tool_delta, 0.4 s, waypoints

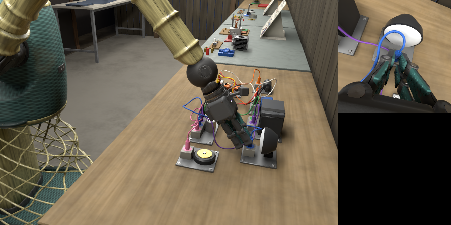R 215 452 744, 53 82 -19, -32 -2 -95, 12. Base. Camera 501, 0 44 90, 100 0 0

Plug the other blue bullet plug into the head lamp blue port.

R500500500500501500510 B500500501
